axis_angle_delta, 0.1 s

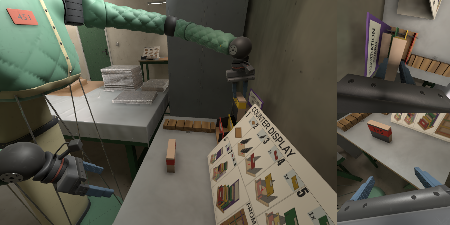R 415 -205 107, 54 45 -71, 72 -68 12, 110. L 872 253 237, 15 1 -99, -99 -1 -15, 31. Base. Camera 696 -494 500, -20 88 -44, 98 20 -4

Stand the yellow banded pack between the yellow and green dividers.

right position: 0.0 0.0 0.0
left position: -0.1 -0.1 -1.5; gripper: 2.6
base: 0.0 0.0 0.0
